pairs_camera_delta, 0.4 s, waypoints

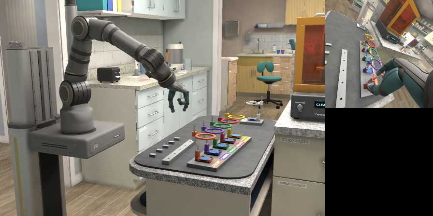R 61 4 1322, -1 95 31, 94 -9 32, 19, tips 13 17 104, 13 61 105, 5 37 62. Base. Camera 481, -1 -98 -19

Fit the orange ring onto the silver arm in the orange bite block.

position x=-26 y=-9 z=-1 rotation rx=+1.0 ry=+18.8 rz=+4.3 grip=-1 thumb thumb_x=+0 thumb_y=+0 thumb_z=+0 index index_x=+0 index_y=+0 index_z=+0 middle middle_x=+0 middle_y=-1 middle_z=+0 | base forward=+0 left=+0 turn_left=+0.0
